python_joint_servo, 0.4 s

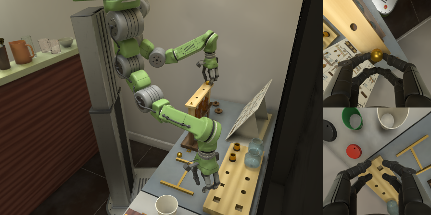R joints 46 -5 39 62 140 118 -25, 369 -502 153, 0 0 -100, -48 88 0, 24, tips 19 -20 146, 18 20 147, -18 20 146, -18 -20 147. L joints -4 -16 55 77 120 146 60, 473 176 272, 6 3 -100, -43 90 0, 21, tips 18 17 146, 18 -20 146, -18 -5 141, -18 5 141. Torso joints 843. Base. Camera 277 -1140 878, -7 86 -51, 100 5 -6
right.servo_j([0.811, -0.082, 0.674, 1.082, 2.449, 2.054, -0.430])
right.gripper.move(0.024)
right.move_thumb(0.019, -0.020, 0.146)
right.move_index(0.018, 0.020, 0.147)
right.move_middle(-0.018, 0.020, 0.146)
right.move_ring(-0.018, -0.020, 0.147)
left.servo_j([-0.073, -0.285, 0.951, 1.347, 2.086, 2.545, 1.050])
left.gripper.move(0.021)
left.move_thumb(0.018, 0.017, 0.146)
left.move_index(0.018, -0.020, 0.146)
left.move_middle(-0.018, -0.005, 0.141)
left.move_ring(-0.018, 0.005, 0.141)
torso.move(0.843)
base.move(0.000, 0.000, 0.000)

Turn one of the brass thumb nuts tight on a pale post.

left.servo_j([-0.076, -0.297, 0.973, 1.330, 2.115, 2.522, 0.909])
left.gripper.move(0.006)
left.move_thumb(0.019, -0.016, 0.128)
left.move_index(0.017, 0.028, 0.114)
left.move_middle(-0.018, 0.026, 0.119)
left.move_ring(-0.018, -0.026, 0.119)
